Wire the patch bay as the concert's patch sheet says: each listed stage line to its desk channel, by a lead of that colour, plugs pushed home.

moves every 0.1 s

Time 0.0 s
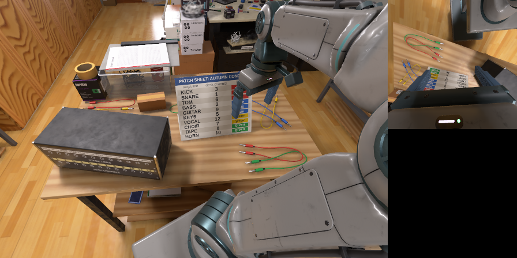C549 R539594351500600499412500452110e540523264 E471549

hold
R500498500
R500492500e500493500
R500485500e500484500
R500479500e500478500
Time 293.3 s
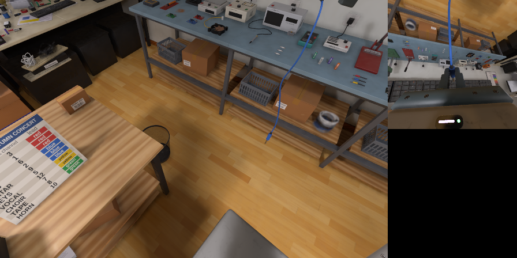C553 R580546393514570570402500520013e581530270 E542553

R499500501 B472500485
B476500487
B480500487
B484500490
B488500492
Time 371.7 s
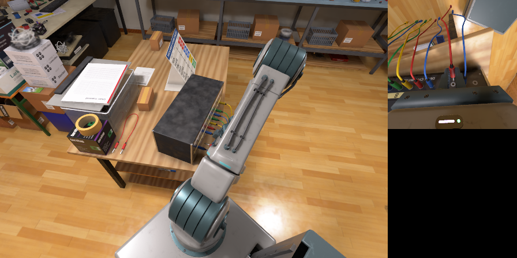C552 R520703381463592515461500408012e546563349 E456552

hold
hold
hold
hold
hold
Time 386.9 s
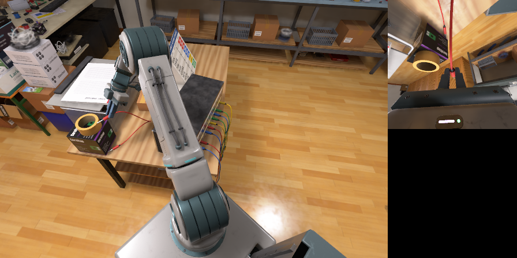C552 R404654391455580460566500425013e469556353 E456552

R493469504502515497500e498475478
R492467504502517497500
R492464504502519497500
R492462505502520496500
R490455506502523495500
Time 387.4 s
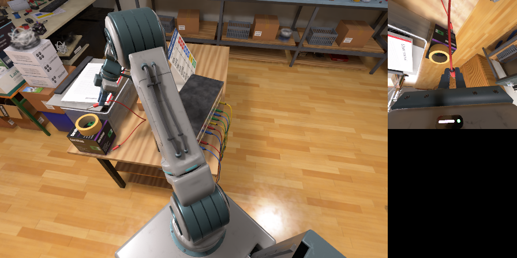C552 R400636393450584478539500408013e469543340 E456552

R489448507502527494500
R489439507501531494500
R489434506500534493500
R491431503499535492500
R495432499499535492500
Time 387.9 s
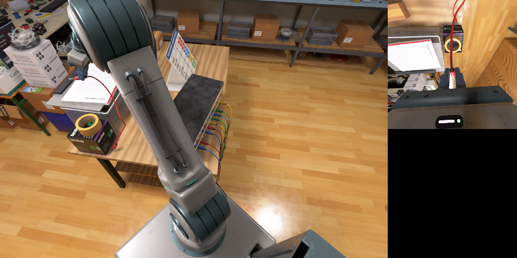C552 R395604397457590506484499401013e467531320 E456552

R502434494498535493500
R508436490497534494500
R512438488496533495500
R515440487496532496500
R516443490498532498500
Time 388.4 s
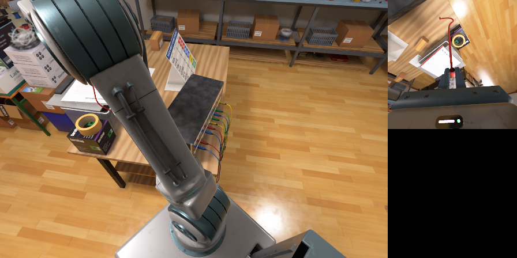C552 R399570392476594523430500429013e466527308 E456552

R517446495500532500500
R518453501502530502500
R520460506505527503500
R527467507508525503500
R533471506511523503500e512490480
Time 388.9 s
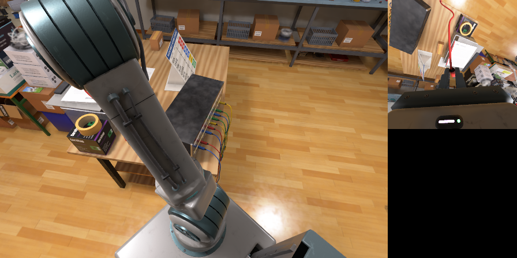C552 R410546392489592539404500474013e467526304 E456552

R536473509514522502500
R536474516516522501500
R534479529518521500500
R534484539521519499500
R536489546523516497500
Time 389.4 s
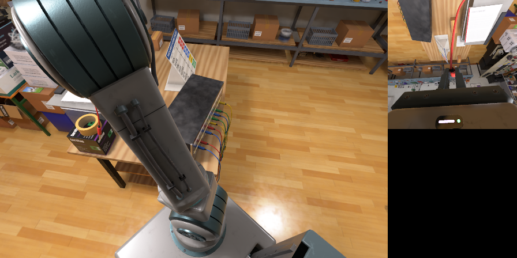C552 R426535401505578563400500509013e471522298 E456552

R539493549524512496500
R542496550522508495500
R543496550520506495500
R545496549519505495500
R547497548518504495500
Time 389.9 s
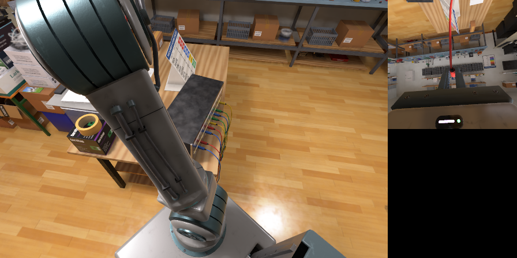C552 R450531429525544586404500528013e471523299 E456552

R553497545516503495500
R557497541514502495500
R560498537512499496500
R561499533510496497500
R559498528508495498500
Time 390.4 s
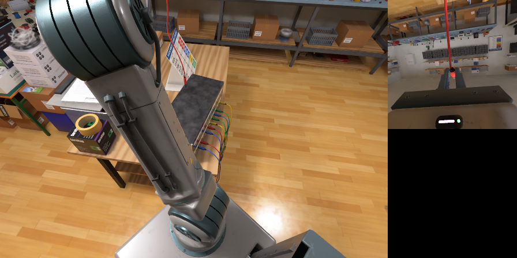C552 R480530449528520594404500529013e471524306 E456552

R554498523506495498500
R546499519504495498500
R540499516503496499500
R537499512502496500500
R535499509502496500500
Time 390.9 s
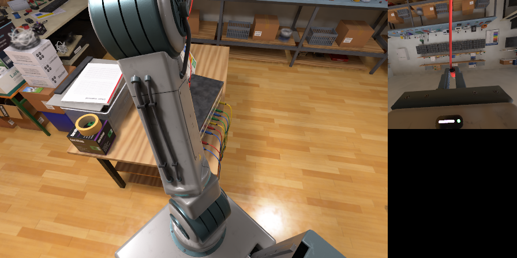C552 R504529459521513597402500521013e482524314 E456552

R533499505502497499500
R529499503502497499500
R520499501
R513499499
R505500499
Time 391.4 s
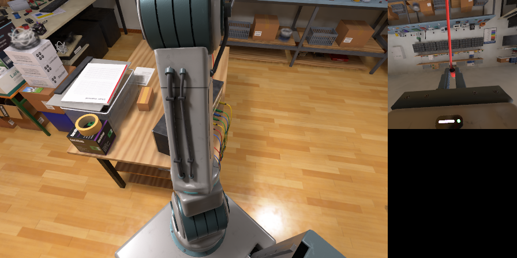C552 R517529461517511598401500517013e493523316 E456552

hold
R501500500
hold
hold
R499500500
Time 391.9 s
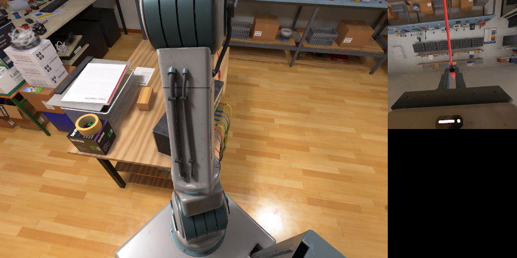C552 R518529461517511598401500517013e494523316 E456552

hold
hold
hold
R504499499500499500500
R508499497
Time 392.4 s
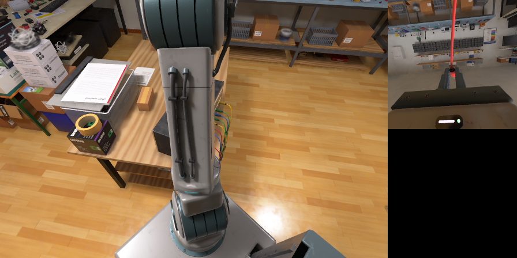C552 R518529461516511598401500516013e495523315 E456552

R517499496501498500500
R522500495501497500500
R528499493501497500500
R529498490502497500500e526498491
R528499487502496500500e522499489
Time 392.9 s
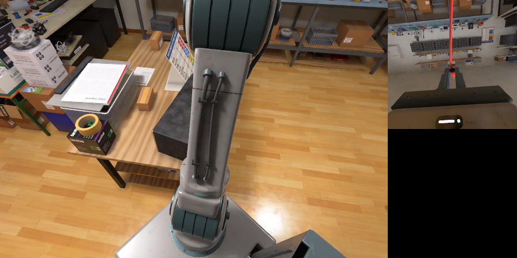C552 R530528457512509599401500512013e507522312 E456552

R528501485501495500500
R537500481501494500500
R543501476501493500500
R547501470502492499500
R550499465503491499500
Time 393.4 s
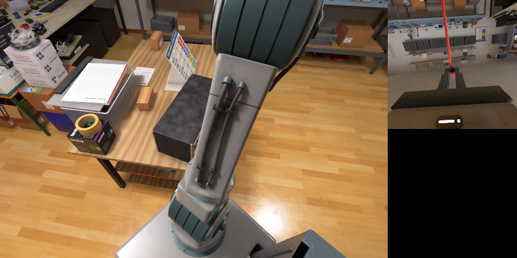C552 R550528446501506600400500501013e516521306 E456552

R550500459503489500500
R546500454503488501500
R537502449503486501500
R527505445502484500500
R517511444501483500500
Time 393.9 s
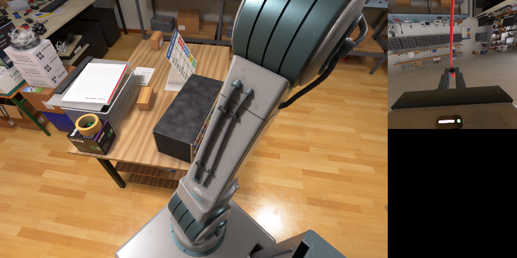C552 R571529421478501598402499478013e522521300 E456552

R509518446501482500500
R503524451500483499500
R500530455498484498500e515503493
R494534457497485498500
R488538457496485498500
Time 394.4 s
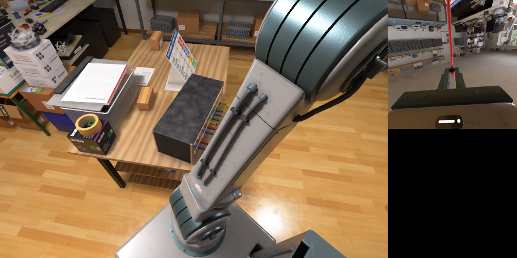C552 R572543394451503587413500451013e528522296 E456552

R480543460495484497500
R474548463495484495500
R470555469494484494500
R467561475493486493500
R467567481492489492500
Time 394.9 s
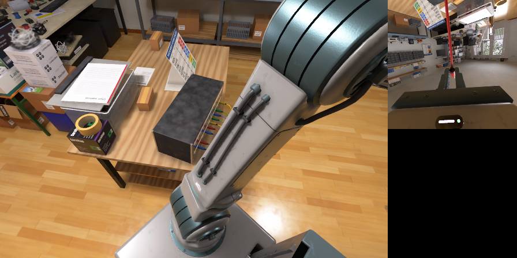C552 R558569376431516571429500430013e529522296 E456552

R468569485492491490500
R470570487491492489500e505502504
R473571488491493489500
R476572489491493489500
R478572491491493488500
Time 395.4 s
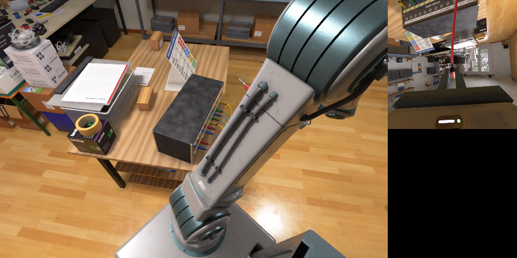C552 R543606369426538556439500420013e532524299 E456552

R479572491492493488500
R480572491492494488500
R481571491493494488500
R481571492493494488500
R481571494493494488500
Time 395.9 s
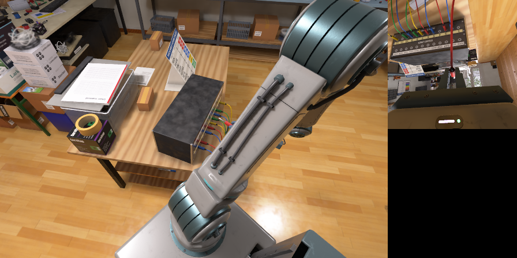C552 R532644364431559541450500414013e542532312 E456552

R480571496494495489500e524529532
R481568499495495490500e526533532
R484562501496496492500
R487553502497496492500
R491546501497497493500
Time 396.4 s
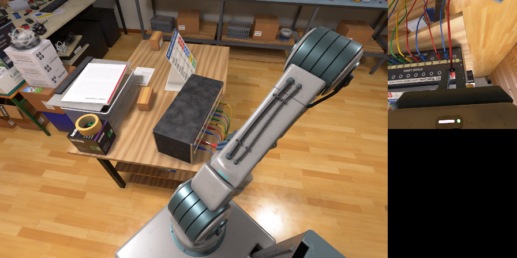C552 R523679364438573529458500409013e554550329 E456552

R493540500497497493500
R492537501498498495500
R490533502499499496500e514528512
R489529503499499497500e514528509
R490523504
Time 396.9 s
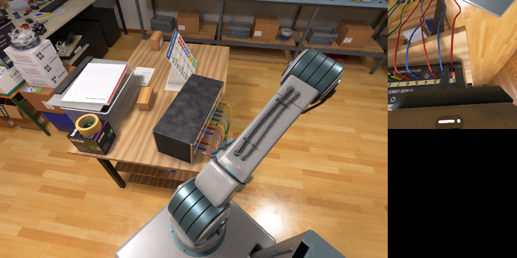C552 R518696364443579524461500408013e561565338 E456552

R492515504
R496508502
hold
hold
hold
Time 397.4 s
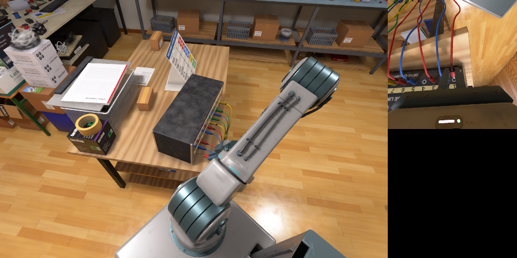C552 R516702365444579523462500408013e563569339 E456552

hold
hold
hold
hold
hold
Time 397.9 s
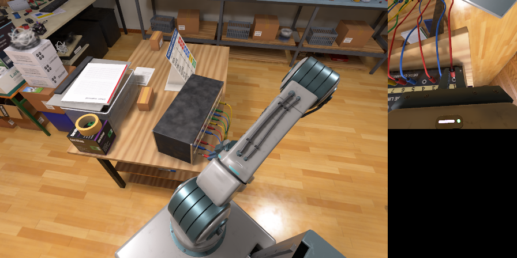C552 R516702365444579523462500408013e563569339 E456552

hold
hold
hold
hold
hold
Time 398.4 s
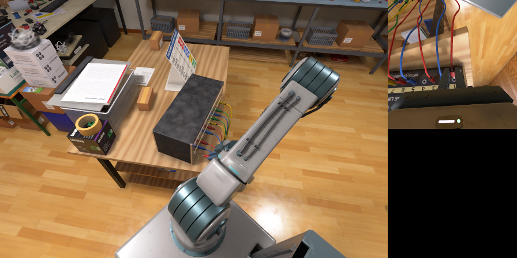C552 R516702365444579523462500408013e563569339 E456552

hold
hold
hold
hold
hold
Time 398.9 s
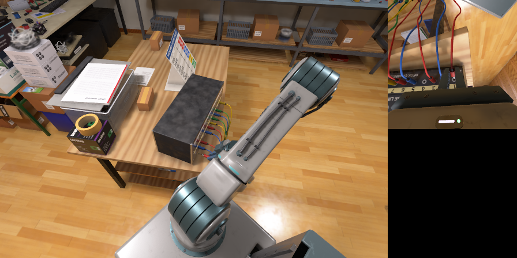C552 R516702365444579523462500408013e563569339 E456552

hold
hold
hold
hold
hold
